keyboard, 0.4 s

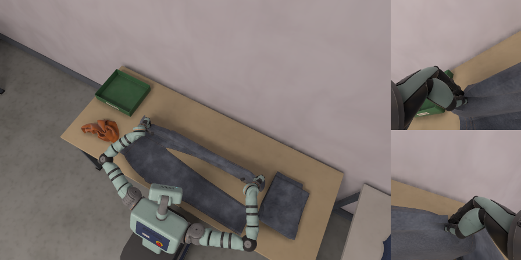R 436 1745 511, 4 93 37, 85 -22 49, 0, tips 16 23 104, 17 36 103, 4 35 104. L -297 1770 912, 13 97 22, -6 23 -97, 0, tips 14 -19 104, 17 -31 101, 4 -32 102. Base. Camera 2741, 2 90 44, 100 -2 0

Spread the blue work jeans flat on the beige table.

R> a1 r1 s2 L> a2 r1 s2 B -94 0 -0.1
